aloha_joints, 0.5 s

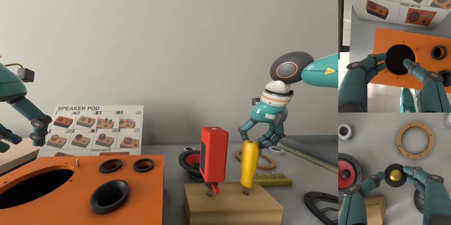R joints 66 54 -45 90 -119 85 -48, 592 -247 139, 36 1 -93, 3 -100 0, 41, tips 0 -29 145, 12 25 146, -12 32 147. L joints 67 94 -51 133 -96 81 -19, 388 325 205, 29 7 -95, 22 -97 0, 35, tips 0 27 146, 12 -25 147, -12 -25 147. Torso joints 480. Base. Camera 201 9 294, 98 9 -15, 10 -100 0
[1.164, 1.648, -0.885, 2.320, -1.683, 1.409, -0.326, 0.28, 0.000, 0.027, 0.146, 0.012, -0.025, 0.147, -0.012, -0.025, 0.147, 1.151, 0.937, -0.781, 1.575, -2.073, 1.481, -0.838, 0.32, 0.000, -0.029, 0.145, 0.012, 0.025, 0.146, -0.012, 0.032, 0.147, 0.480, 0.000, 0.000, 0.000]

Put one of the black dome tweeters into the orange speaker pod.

[1.164, 1.649, -0.885, 2.320, -1.682, 1.408, -0.326, 0.27, 0.000, 0.027, 0.145, 0.012, -0.026, 0.146, -0.012, -0.025, 0.147, 1.270, 0.774, -0.817, 1.682, -2.070, 1.609, -0.752, 0.20, 0.000, -0.015, 0.141, 0.012, 0.019, 0.144, -0.012, 0.015, 0.143, 0.480, 0.000, 0.000, 0.000]
